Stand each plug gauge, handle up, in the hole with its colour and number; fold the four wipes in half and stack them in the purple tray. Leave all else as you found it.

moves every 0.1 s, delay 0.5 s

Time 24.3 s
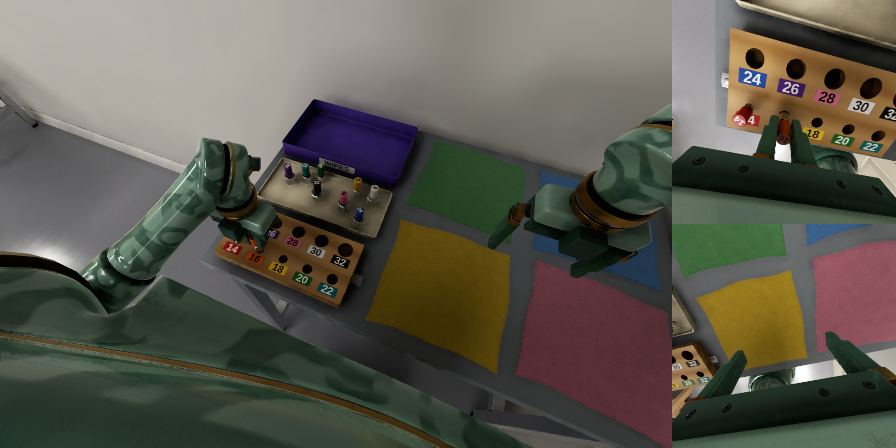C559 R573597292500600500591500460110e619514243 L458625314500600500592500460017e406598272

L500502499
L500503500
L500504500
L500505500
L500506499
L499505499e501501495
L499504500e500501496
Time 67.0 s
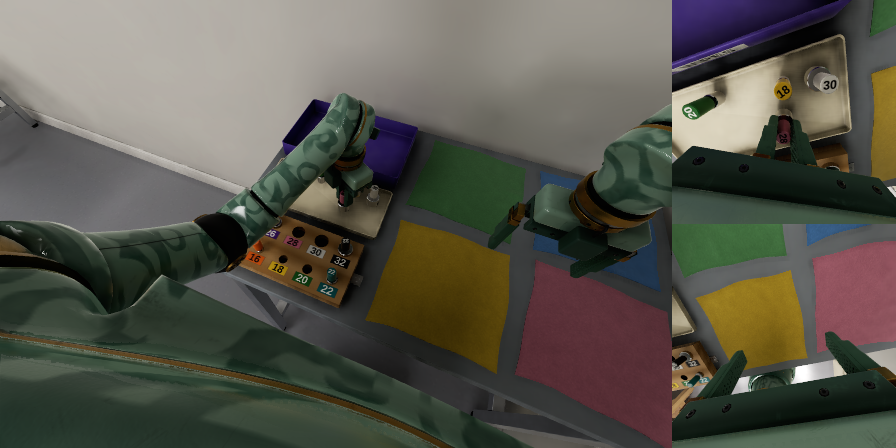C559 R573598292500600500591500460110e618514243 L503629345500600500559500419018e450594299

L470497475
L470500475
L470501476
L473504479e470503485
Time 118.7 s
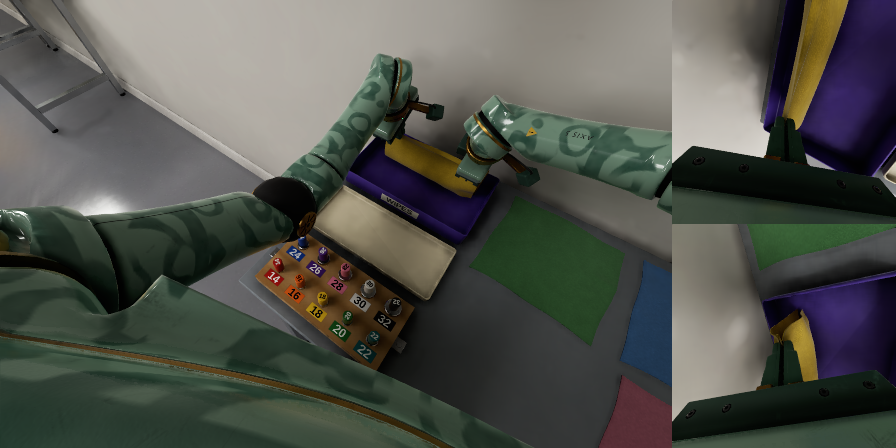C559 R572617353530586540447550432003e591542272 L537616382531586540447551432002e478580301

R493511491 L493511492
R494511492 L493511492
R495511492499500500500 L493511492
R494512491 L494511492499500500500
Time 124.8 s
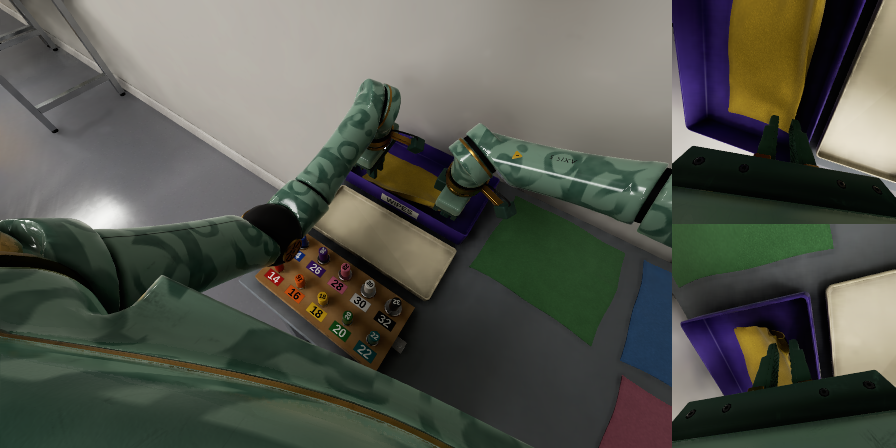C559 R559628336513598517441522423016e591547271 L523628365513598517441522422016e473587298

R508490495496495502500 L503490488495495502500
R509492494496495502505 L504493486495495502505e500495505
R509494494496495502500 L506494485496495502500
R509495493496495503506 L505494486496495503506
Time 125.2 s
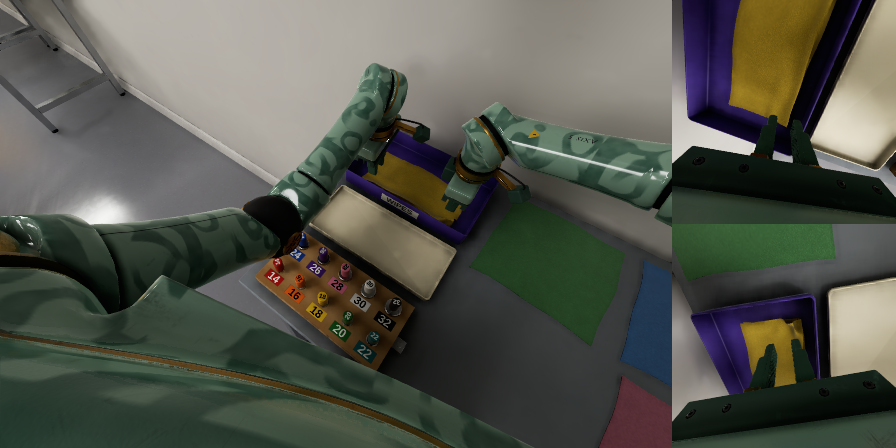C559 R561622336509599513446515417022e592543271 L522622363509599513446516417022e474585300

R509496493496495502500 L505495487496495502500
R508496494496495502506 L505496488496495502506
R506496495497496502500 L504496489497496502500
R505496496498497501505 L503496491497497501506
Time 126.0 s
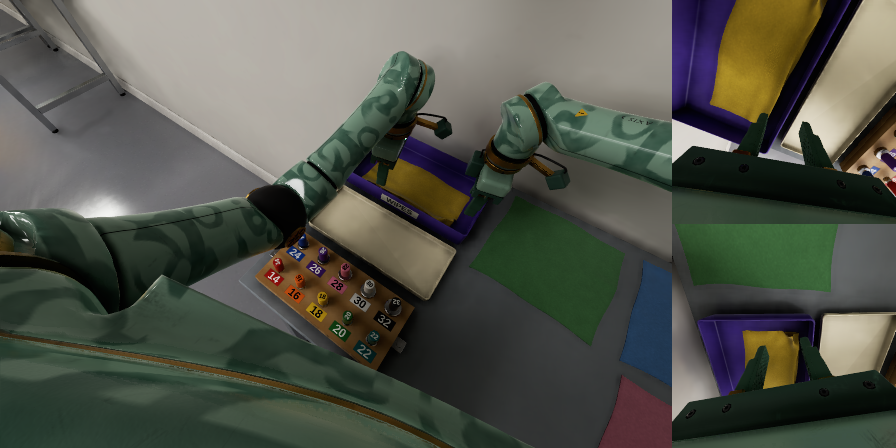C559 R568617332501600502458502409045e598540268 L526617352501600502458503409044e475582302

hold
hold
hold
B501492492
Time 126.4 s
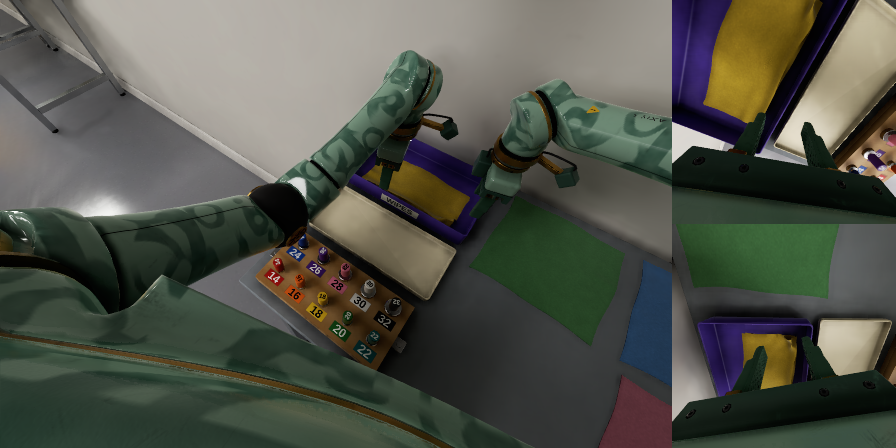C559 R569617331500600500460500408050e598539268 L527616350500600501460501408050e476582302

B503478479
B504465466
B505454454
B505448449
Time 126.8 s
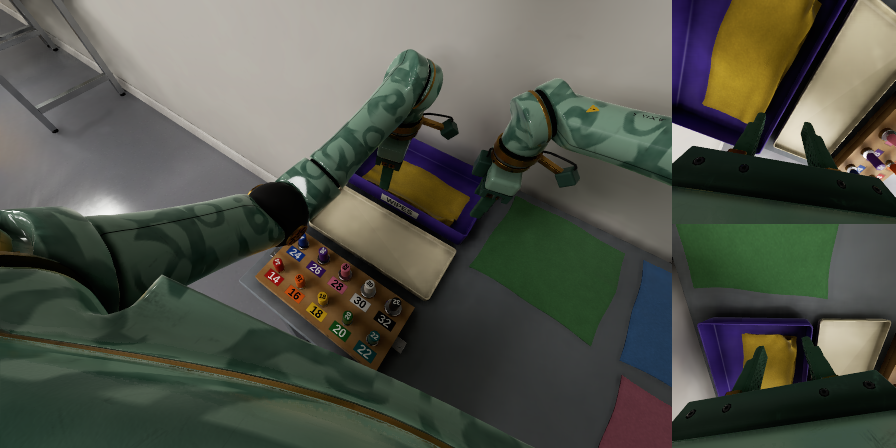C559 R569617331500600500460500408050e598539268 L527616350500600500460500408050e476581302

B505446447
B505450451
B505458459
B503472473
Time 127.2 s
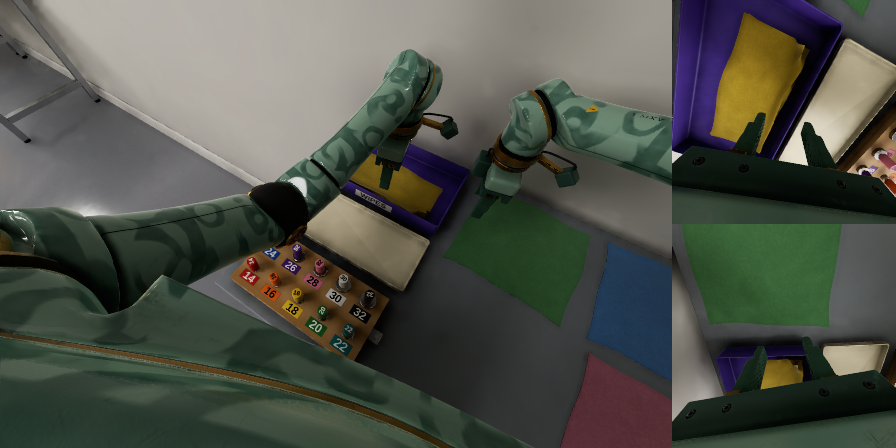C559 R569617331500600500460500408050e598539268 L527616350500600500460500408050e476581302

B502487487
hold
L497500501
hold
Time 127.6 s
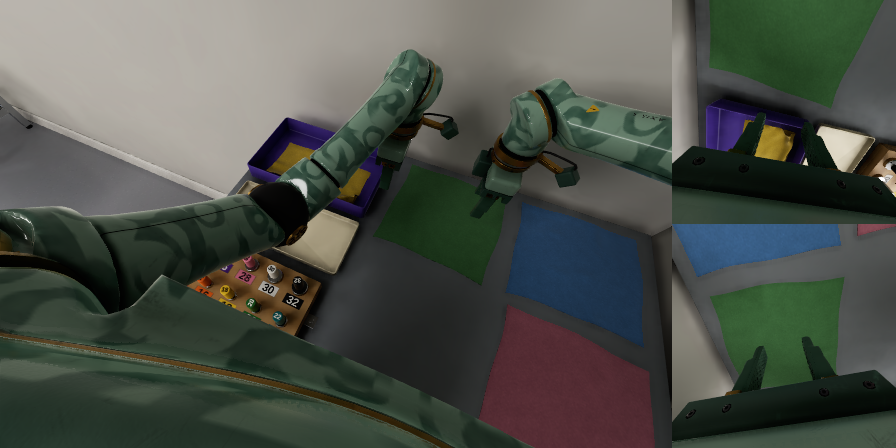C559 R569617331499600500460500408050e597539268 L527616350499600500460500408050e475581302

hold
hold
hold
hold
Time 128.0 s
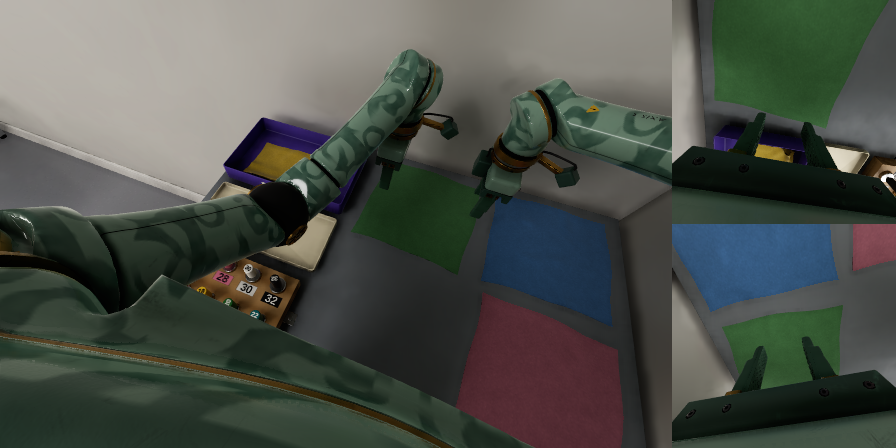C559 R569617331500600500460500408050e599539268 L527616350500600500460500408050e477581302

hold
hold
R500502500 L500502500
R500506500 L500506502
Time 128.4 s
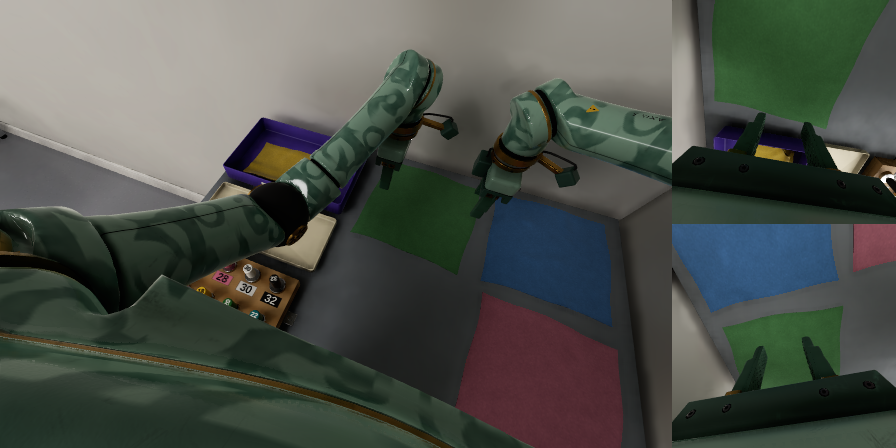C559 R569617331500600500460500408050e598539268 L527616350500600500460500408050e476581302

R500510500500501500500 L501510503500501500500
R500513500500502500500 L501513504500502500500
R500517501500502500500 L502515504
R501518501500502500500 L502517505501502500500
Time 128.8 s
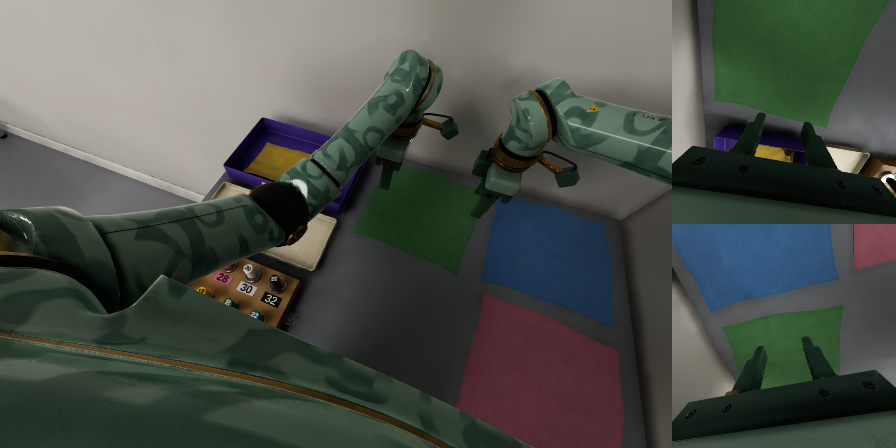C559 R569617331500600500460500408050e598540268 L527617350500600500460500408050e476581302

R501518501 L501518505501502500500
R500518500501502500500 L501518504500502500500
R500518500501502499500 L501517503500502500500
R500517500 L501517502
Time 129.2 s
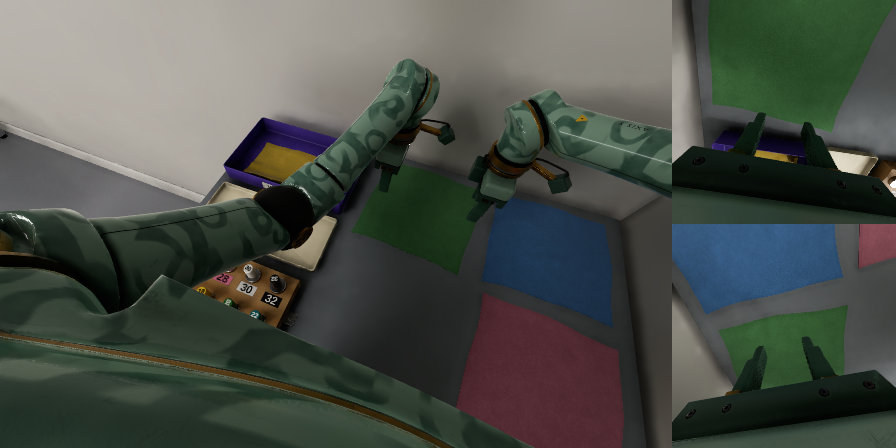C559 R569623331500600500458500409050e597543269 L528622352500600499458499409050e479581300

R500516500500501500500 L500517501501501500500
R500515500 L500516501
R500511500 L500512500
R500508500 L500507500
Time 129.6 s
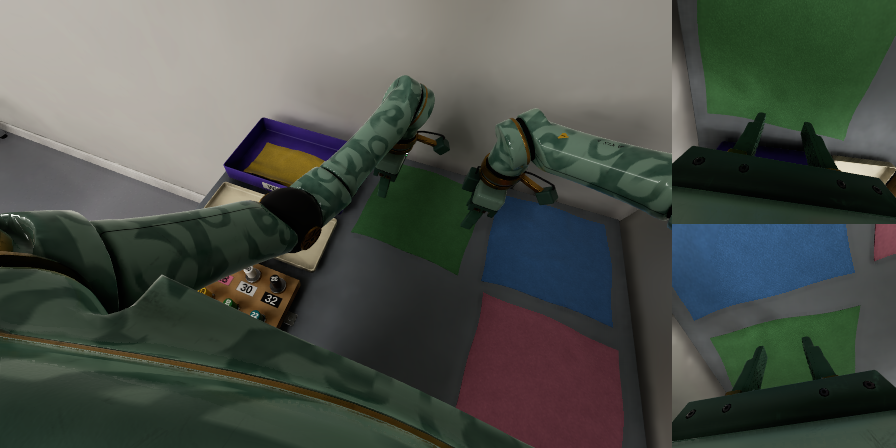C559 R569631332500600500455500411050e594548269 L528630354500600499455499410050e481580299

R500505500 L499505499
R499504499 L500504499
R499503499 L500503500
R500502500 L500502500
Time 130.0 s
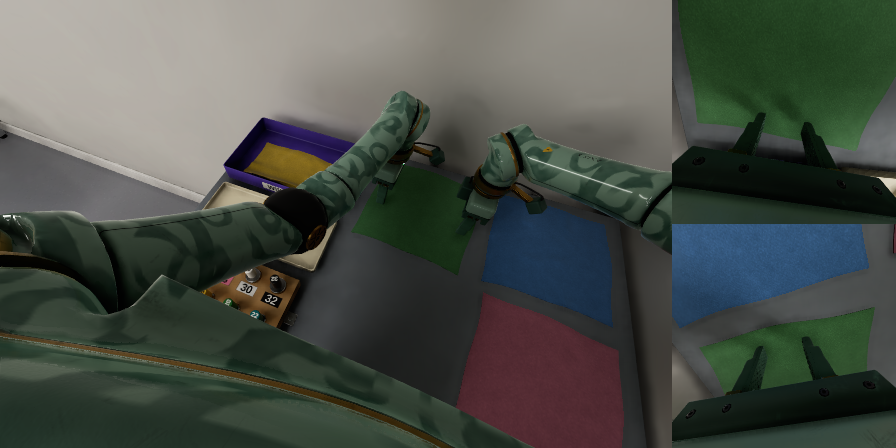C559 R569637332500600500455500411050e592552269 L529637354499600500455499411050e483580298

R500501500
hold
hold
hold
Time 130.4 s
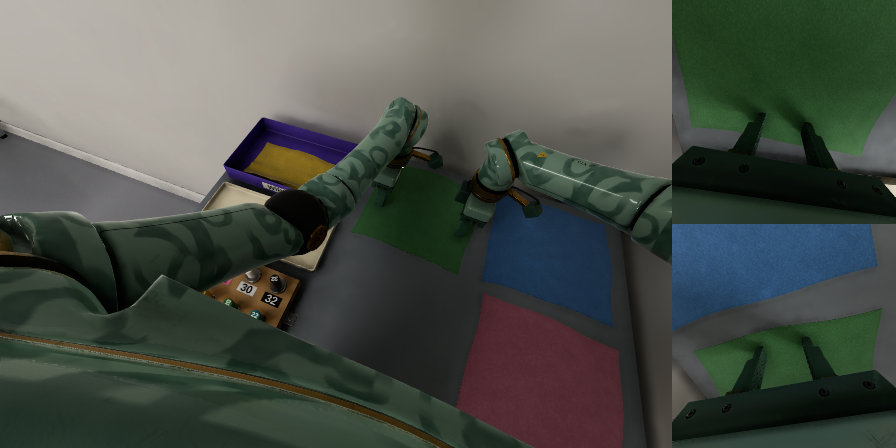C559 R569640332500600500455500411050e591554269 L529639354500600500455500411050e483580298

R500501500500500500494 L500502500500500500494
hold
hold
hold
hold
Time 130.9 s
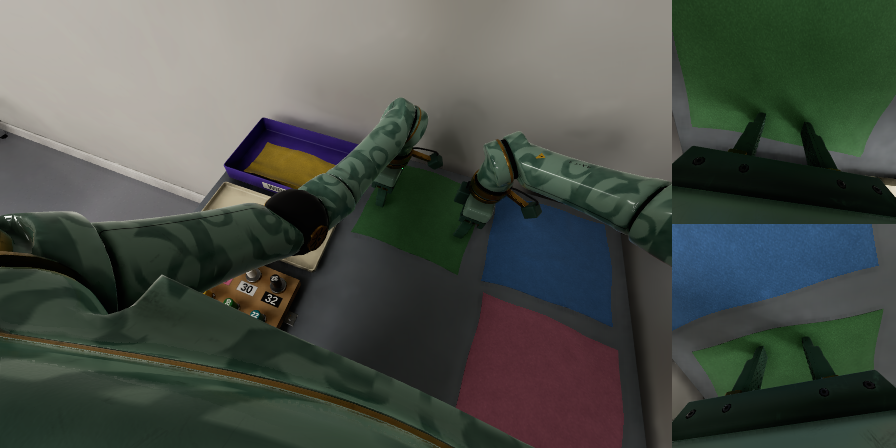C559 R569640332500600500455500411050e591554270 L529639354500600500455500411050e483580298

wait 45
R500501500501500500494 L499502499499501500494
hold
L499502499499500500497
hold
hold
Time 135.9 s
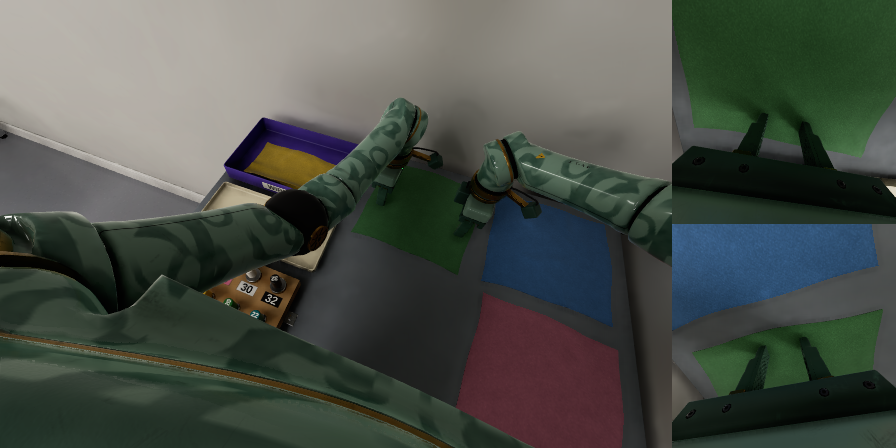C559 R569640332500600500455500411044e591554270 L529639355500600501455501411044e483580298

R501501501500500500494 L499502499500500500496
hold
hold
hold
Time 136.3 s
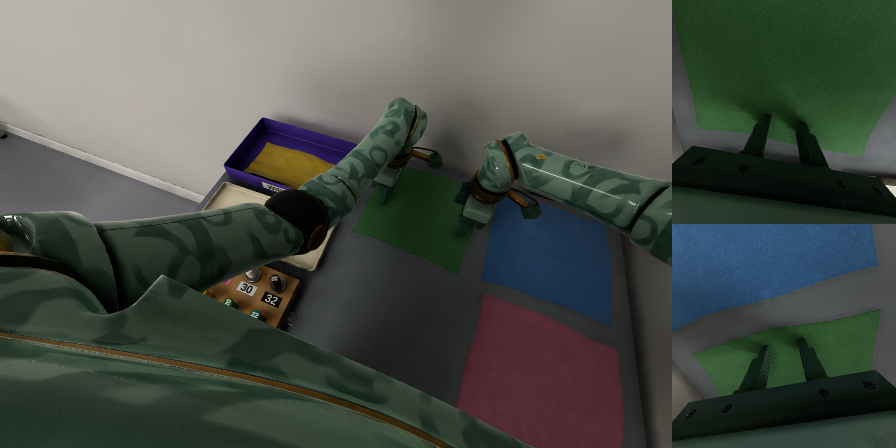C559 R569640332500600500454500411038e591554269 L529639355500600500455500411036e483580298

R500501500501500499494 L499502499499500501494
hold
R500501501500500500497
L499502499500500500497
hold
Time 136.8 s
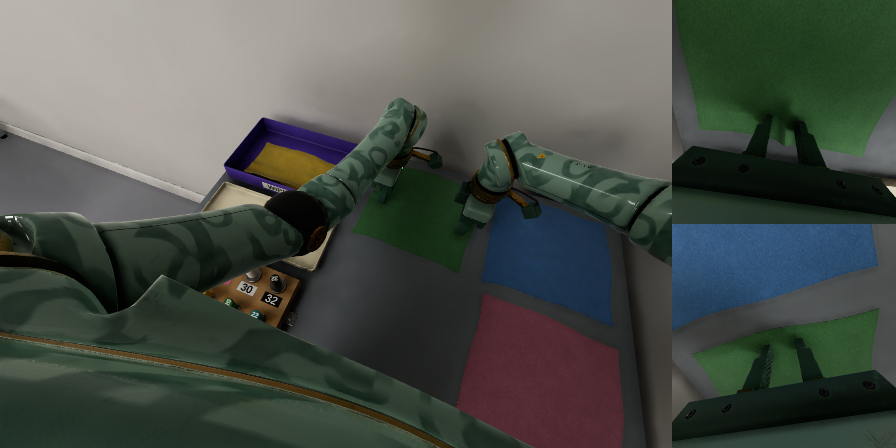C559 R569640332499600500454499411032e591554270 L529639355501600501455501411032e483580298

hold
hold
R501501500501500500496 L499502499499500500496
hold
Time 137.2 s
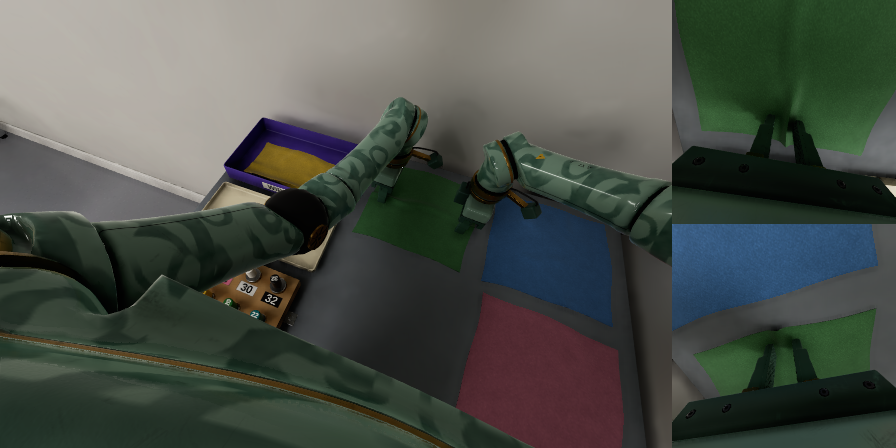C559 R569640332500600500454500411024e591554270 L529639355500600500455500411024e483580298

hold
hold
R500501500500500499494 L499502499500500501494
hold
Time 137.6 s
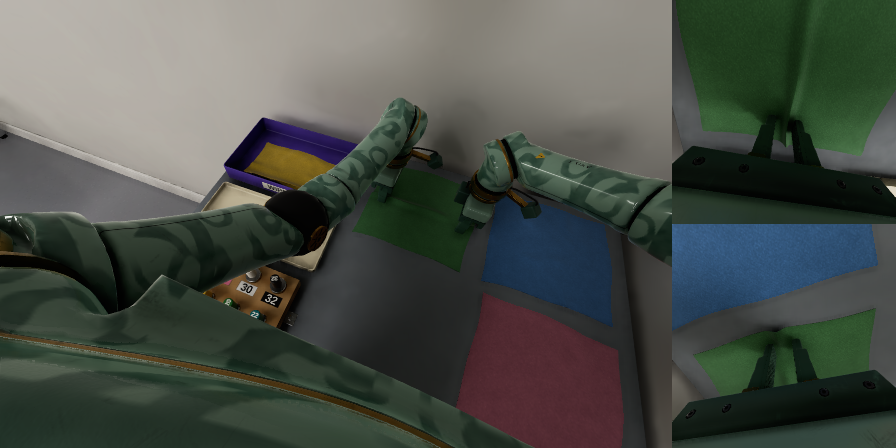C559 R569640332500600500454500411020e591554270 L529639355500600501455501411020e483580298

L499502499499500500497
hold
R500501500500500500493 L499502499500500500494
R500501500500500500493 L499502499500500500494
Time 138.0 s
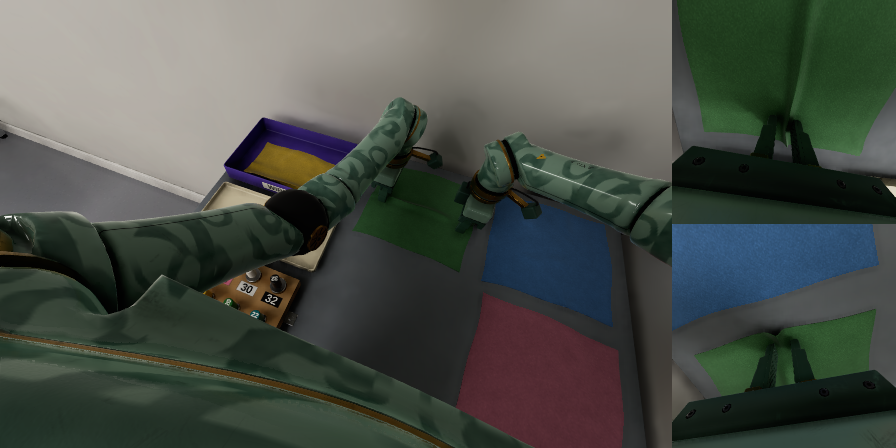C559 R569640332500600500454500411014e591554269 L529639355500600500455500411015e483580298

hold
L499502500499500501495
hold
L499502500500500500500
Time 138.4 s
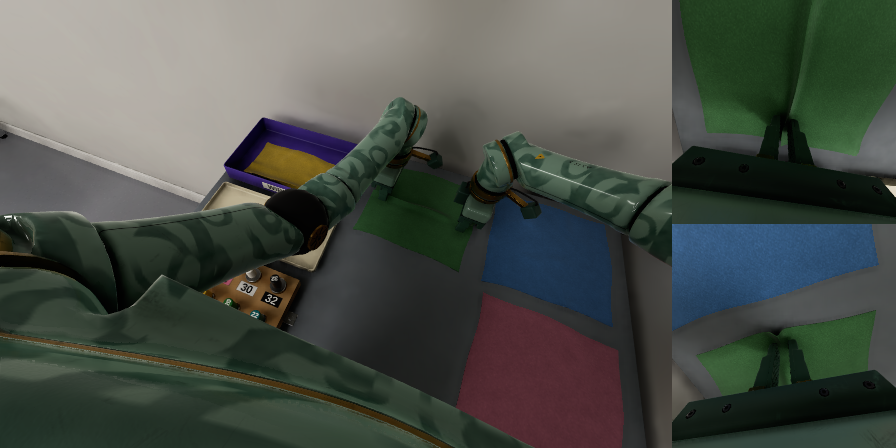C559 R569640332500600500454500411007e591554270 L529639355500600500455500411004e483580298

hold
hold
hold
hold
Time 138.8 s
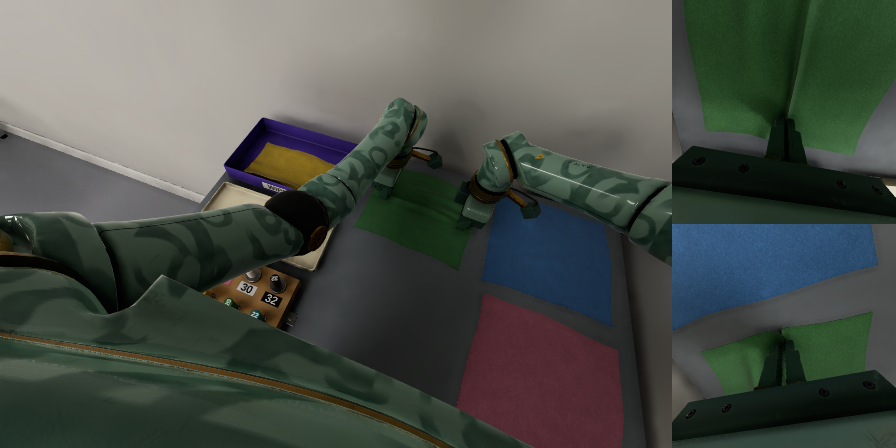C559 R569640332500600500454500411007e591554270 L529639355500600500455500411002e483580298

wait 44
R500499500 L499499500
R500496500 L499497500
R500492500 L500492500
R500488500500500500495 L500488499e496500503
R500486499 L500485499
R500485500 L499484500
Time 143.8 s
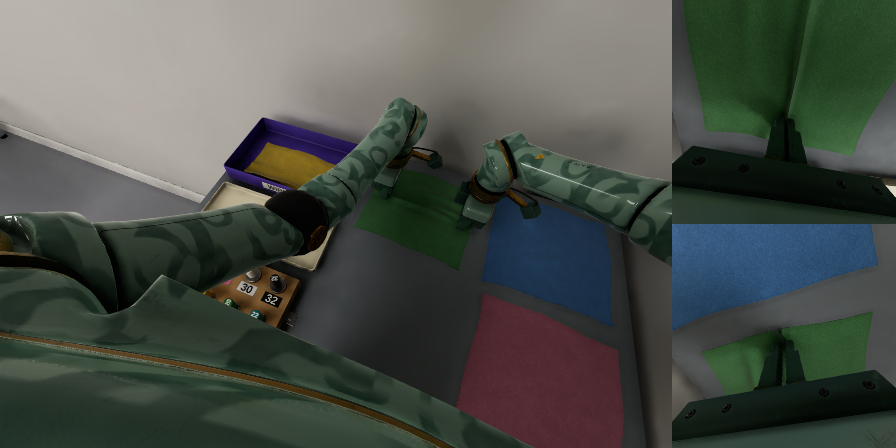C559 R569640332500600500454500411007e591554270 L529639354500600500455500411002e483580298

R500485500 L499485500
R500487499 L500487500
R500490499 L500490500
R500493500 L500493500
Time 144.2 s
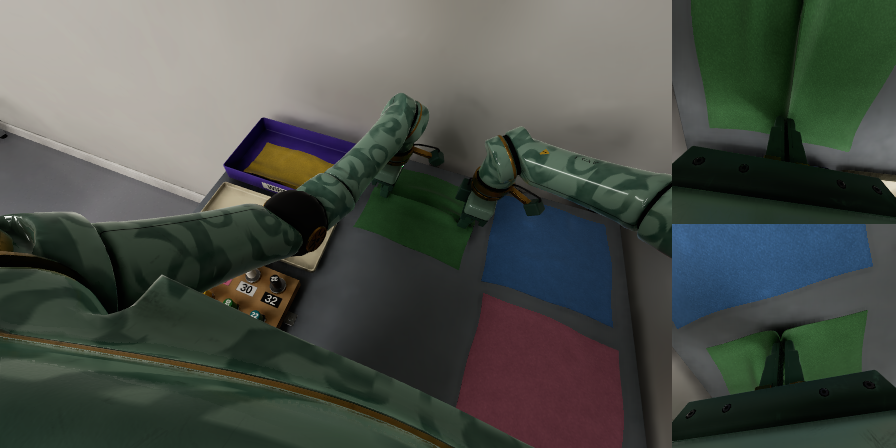C559 R569636332501600500454500411002e592551269 L529636354500600500455500411002e482581299

R500496500
hold
hold
hold
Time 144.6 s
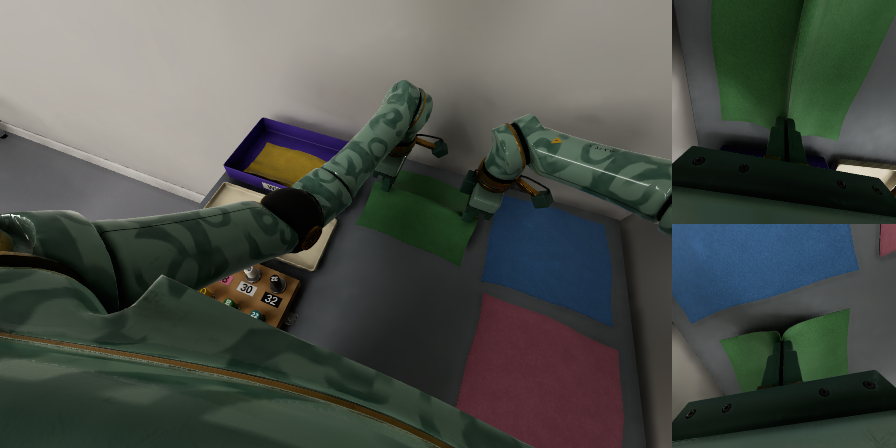C559 R570630332501600500454500411002e594548269 L529630354500600500455500411002e481580299

R500498500 L499498499
R500496500 L499496499
R500493499 L500493500
R500492499 L500491500
R500490499 L500490500
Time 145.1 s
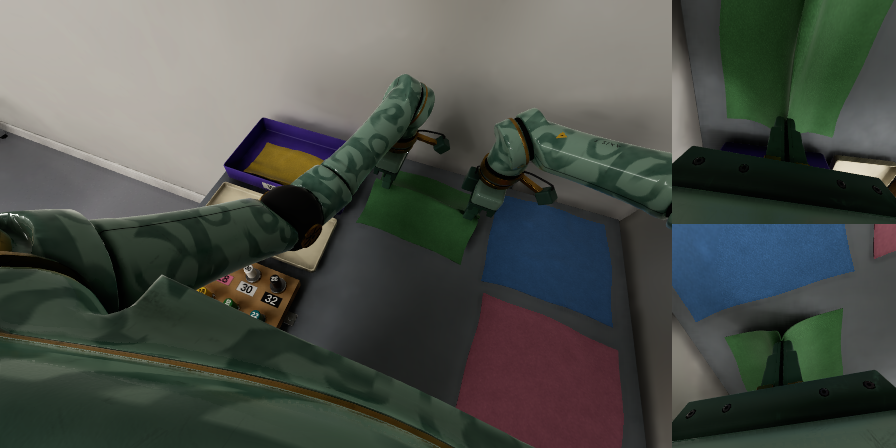C559 R569629332500600500454500411002e595547269 L529628354500600500455500411002e481580300

R499488500 L499488500
R499486500 L499485500
R499484499 L500484500
R499482498501501500500 L501482500501501499500
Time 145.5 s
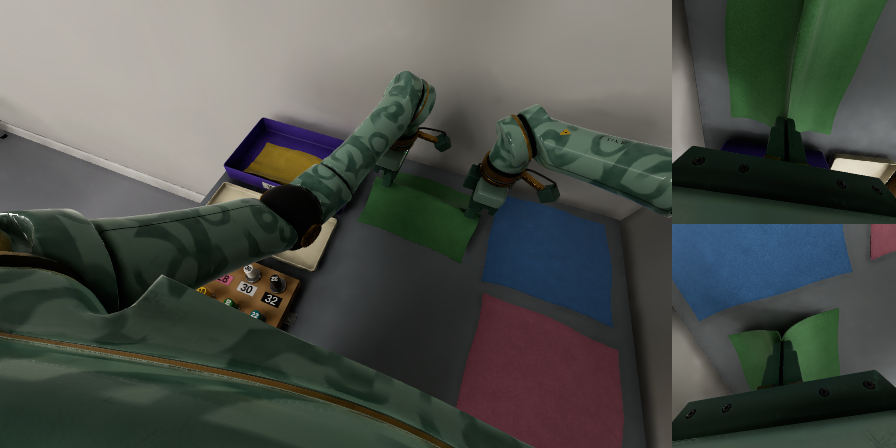C559 R570627332501600500454500411002e595545269 L529626354500600500455500411002e481580300

R500481499503502499500 L501481500503502498500e493501505
R499481498505503497500 L500481501505503497500
R498480497506503496500 L500481502505503497500
R498480497506503496500 L501481503506503496500
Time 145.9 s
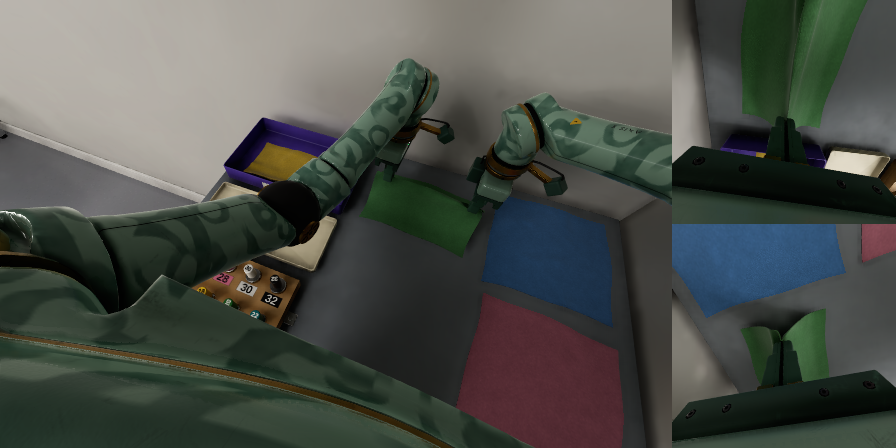C559 R569621332501600500454500411002e597542269 L529620354500600500455500411002e480579302

R498481499506503496500 L501480504506503496500
R498481501506503496500 L501481506507503496500
R498481503506503496500 L501481508507503496500
R498482506507503496500 L500483510506504496500
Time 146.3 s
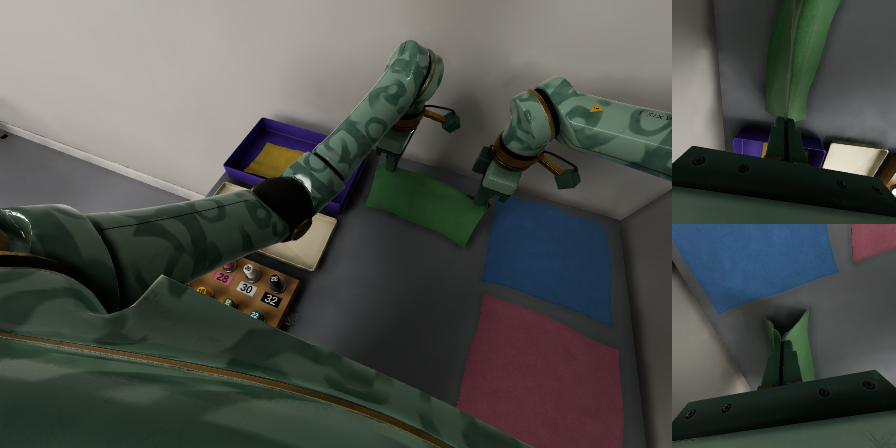C559 R569613331504600507451508413002e601536266 L529612355504600506452508413002e477580303

R497484508507503496500 L500484512506504496500
R496485510506503495500 L500485515507503496500
R497487511506503495500 L500487516507503496500e498498503
R498489512506503496500 L500489516506503496500
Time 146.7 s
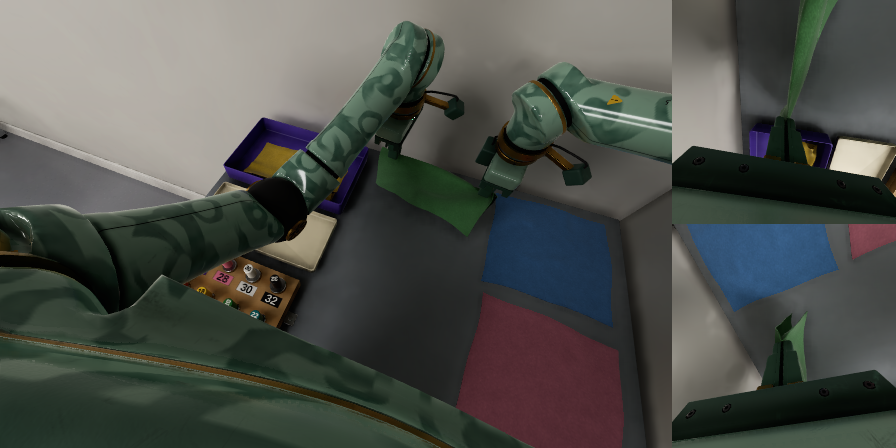C559 R568604332511598516448519417002e602531265 L529604358511598516449519416002e475580303

R497491512506503497500 L500491515506502496500
R497492511506503497500 L500493514506502497500
R498493509505502497500 L500494512505502497500
R498494507504501497500 L500494510504502497500
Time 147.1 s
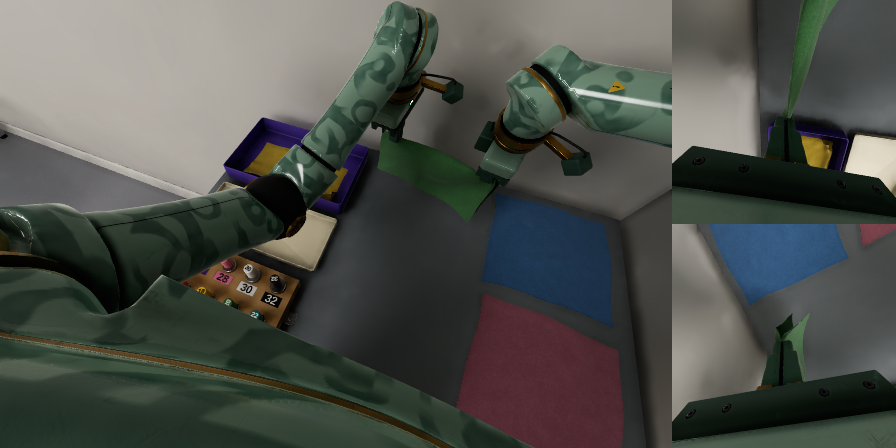C559 R567598336518595524446530421002e600527267 L530598364517596524446529421002e475579305

R499495506503501498500 L500495508503502498500
R499496505502501499500 L500496506503501499500
R499497503502501499500 L500497504
L500498502501500499500
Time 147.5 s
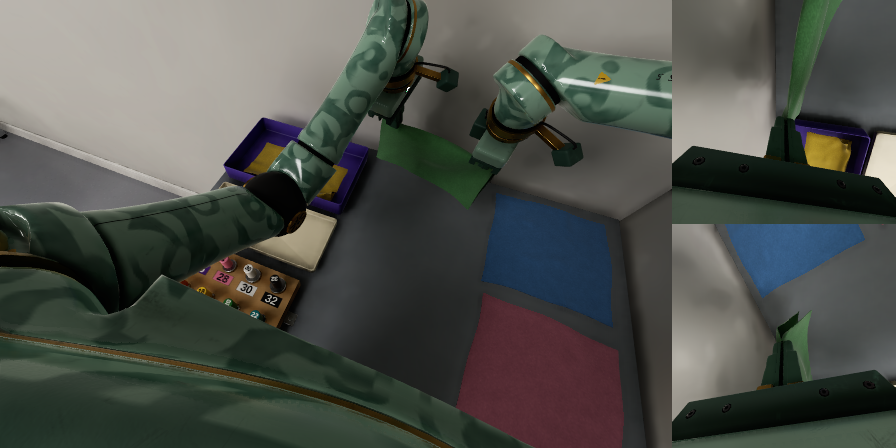C559 R566595341523592531445538426002e598526269 L530595370523593530445538426002e475579305

R500499500 L500499500
hold
hold
hold
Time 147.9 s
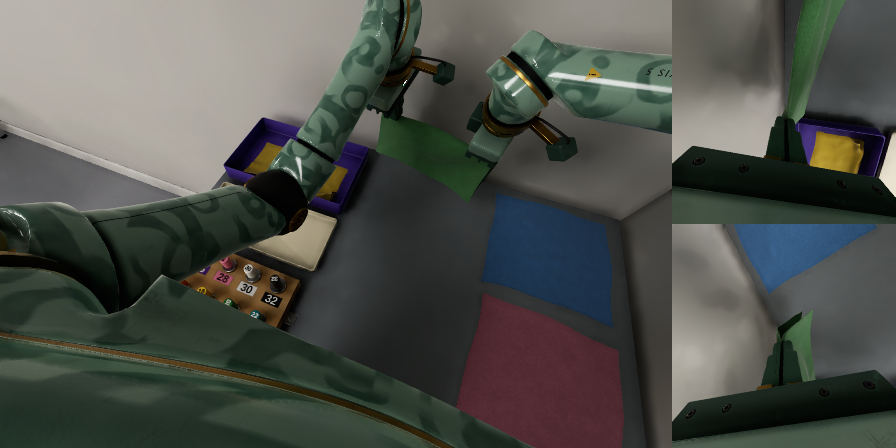C559 R566594343526591533444542428002e596525270 L530593373525591533444542428002e476578305

B500502502
B499510509
B498521520
B496533532
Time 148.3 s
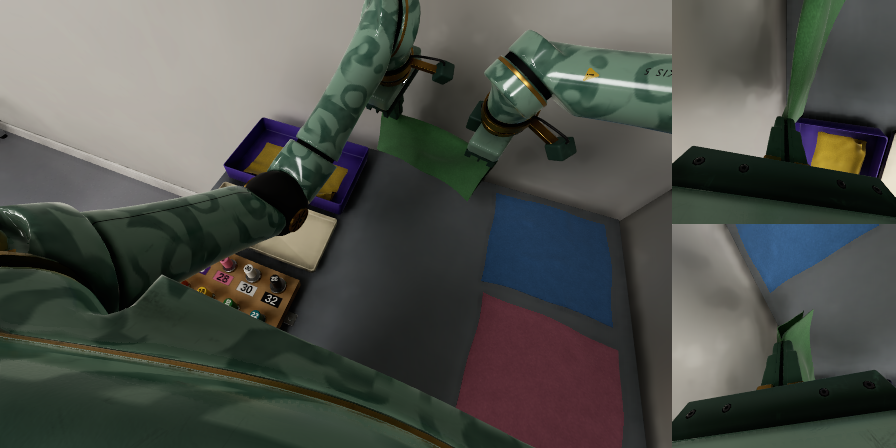C559 R566593343526590534444543429002e596525270 L530593373526591533445542428002e476579305

B495542540
B494548545
B493549547
B493547545
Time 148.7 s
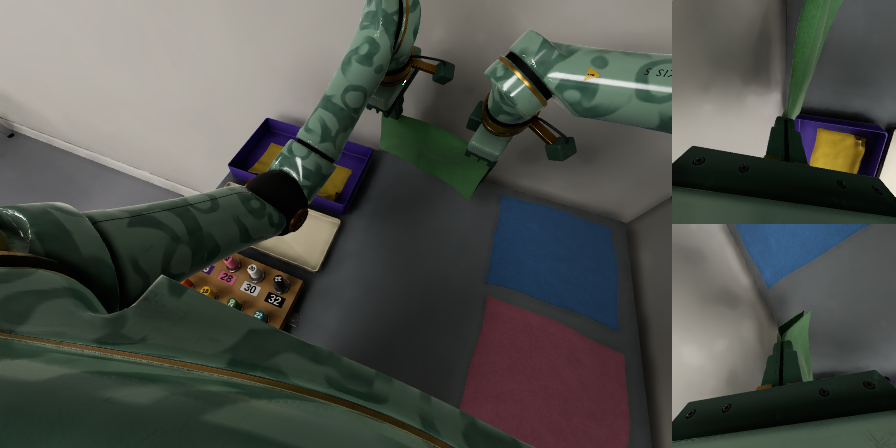C559 R565594343525591534444542429002e595525270 L529593373525591534444542428002e475579305

B495541538
B497531529
B498519518
hold
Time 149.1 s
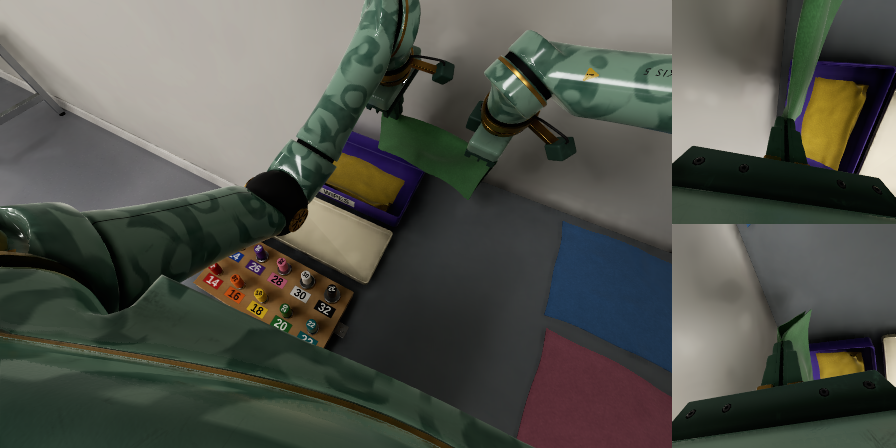C559 R566594343526591534444542428002e596525270 L530593373526591533445542428002e476579304

hold
hold
hold
L498499500500500500500
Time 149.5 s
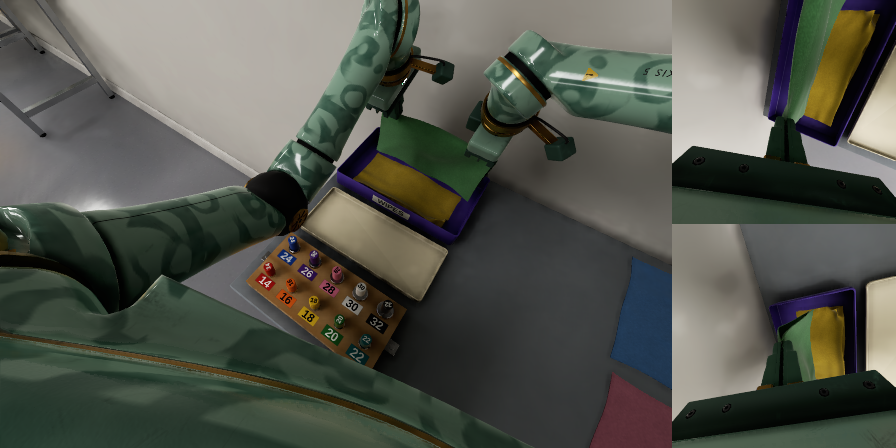C559 R566593343527590533445543429002e597525269 L530593373527591533445542428002e477579304

hold
hold
hold
L499500500
